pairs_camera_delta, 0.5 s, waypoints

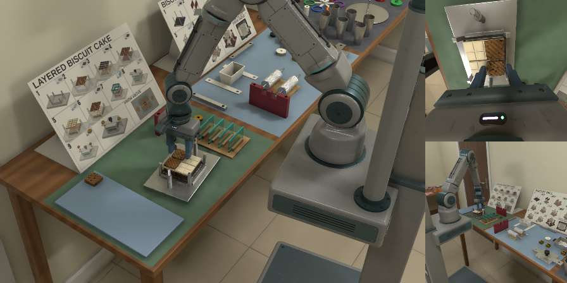R -95 29 1701, -1 77 64, -90 -29 33, 45. Base. Camera 1982, 1 -77 -64

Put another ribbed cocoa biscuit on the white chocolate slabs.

position x=-56 y=-28 z=-45 rotation rx=-0.5 ry=+2.5 rz=+2.1 grip=+5 | base forward=+0 left=+0 turn_left=+0.0
